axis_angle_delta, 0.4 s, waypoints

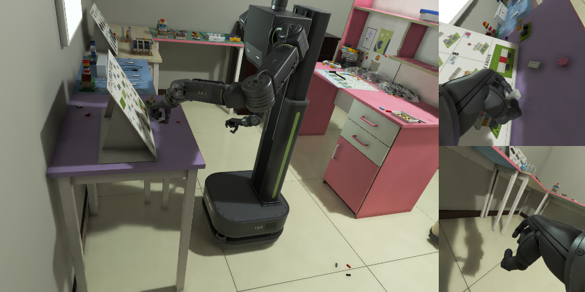R 50 -318 500, 46 -11 -88, 43 -84 32, 16, tips 13 19 90, 14 59 92, 5 37 62, -8 34 55, -18 32 50. L 534 138 797, 11 7 -99, -59 81 -1, 5, tips 15 -26 90, 16 -50 92, 6 -37 56, -8 -33 50, -18 -33 45. Base. Camera 674 1213 1361, -31 -80 -51, -95 28 13

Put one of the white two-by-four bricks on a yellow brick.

right position: 0.0 0.0 0.0; rotation: 0.97 0.24 0.06 0.1; gripper: 1.7; thumb: 0.0 -0.1 0.0; index: 0.0 0.1 0.0; middle: 0.0 0.0 -0.1; ring: 0.0 0.0 0.0; little: 0.0 0.0 -0.1
left position: 0.8 -10.1 1.6; rotation: -0.04 -0.04 1.00 16.0; gripper: 0.0; thumb: 0.0 -0.4 -0.2; index: 0.1 0.5 -0.3; middle: 0.0 -0.1 -0.3; ring: 0.0 0.0 -0.1; little: 0.0 -0.1 -0.2
base: 0.0 0.0 0.0
